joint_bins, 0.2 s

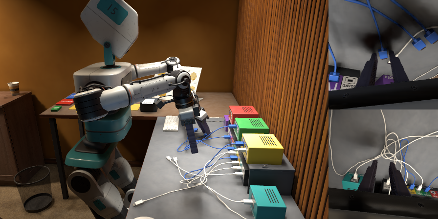R joints 124 67 -111 108 98 -86 35, 467 -339 188, 21 2 -98, -8 100 0, 30. L joints 99 22 -117 98 67 -78 118, 544 161 24, 40 30 -87, -59 81 0, 30. Torso joints 311. Base. Camera 453 -1187 634, -10 94 -33, 99 10 -2

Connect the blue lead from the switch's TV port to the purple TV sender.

128 128 128 128 128 128 128 59 126 127 127 127 126 129 129 59 128 128 128 128
